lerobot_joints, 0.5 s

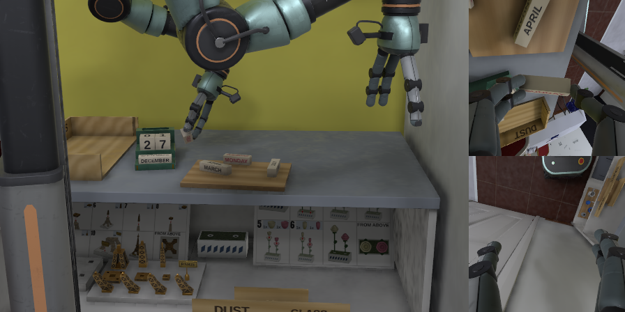R joints 15 -10 100 -10 -115 -92, 482 -188 288, 0 0 -100, 0 100 0, 126, tips 0 -75 146, 12 74 147, -12 74 147. L joints -11 34 80 47 -101 63, 221 406 121, -48 -25 -84, -23 -89 40, 60, tips 0 39 145, 12 -38 147, -12 -38 147. Torso joints 945. Base. Camera 21 -1159 519, 19 94 -29, 98 -20 -1
{"right_j1.pos": 15.2, "right_j2.pos": -9.5, "right_j3.pos": 99.9, "right_j4.pos": -10.2, "right_j5.pos": -114.9, "right_j6.pos": -91.8, "right_grip.pos": 100, "right_thumb_x.pos": 0.0, "right_thumb_y.pos": -74.9, "right_thumb_z.pos": 145.6, "right_index_x.pos": 11.5, "right_index_y.pos": 73.6, "right_index_z.pos": 146.7, "right_middle_x.pos": -11.5, "right_middle_y.pos": 73.6, "right_middle_z.pos": 146.7, "left_j1.pos": -11.4, "left_j2.pos": 33.9, "left_j3.pos": 80.0, "left_j4.pos": 47.2, "left_j5.pos": -101.2, "left_j6.pos": 63.5, "left_grip.pos": 47, "left_thumb_x.pos": 0.0, "left_thumb_y.pos": 39.0, "left_thumb_z.pos": 145.4, "left_index_x.pos": 11.5, "left_index_y.pos": -37.9, "left_index_z.pos": 146.8, "left_middle_x.pos": -11.5, "left_middle_y.pos": -37.9, "left_middle_z.pos": 146.6, "t1.pos": 945.0, "forward.pos": 0.0, "left.pos": 0.0, "turn_left.pos": 0.0}

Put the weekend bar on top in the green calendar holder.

{"right_j1.pos": 15.2, "right_j2.pos": -9.5, "right_j3.pos": 99.8, "right_j4.pos": -10.2, "right_j5.pos": -114.9, "right_j6.pos": -91.8, "right_grip.pos": 100, "right_thumb_x.pos": 0.0, "right_thumb_y.pos": -74.9, "right_thumb_z.pos": 145.6, "right_index_x.pos": 11.5, "right_index_y.pos": 73.6, "right_index_z.pos": 146.8, "right_middle_x.pos": -11.5, "right_middle_y.pos": 73.6, "right_middle_z.pos": 146.8, "left_j1.pos": -14.5, "left_j2.pos": 33.9, "left_j3.pos": 87.1, "left_j4.pos": 34.7, "left_j5.pos": -103.8, "left_j6.pos": 23.1, "left_grip.pos": 36, "left_thumb_x.pos": 0.0, "left_thumb_y.pos": 24.3, "left_thumb_z.pos": 143.3, "left_index_x.pos": 11.5, "left_index_y.pos": -23.6, "left_index_z.pos": 144.5, "left_middle_x.pos": -11.5, "left_middle_y.pos": -26.5, "left_middle_z.pos": 145.2, "t1.pos": 945.0, "forward.pos": 0.0, "left.pos": 0.0, "turn_left.pos": 0.0}
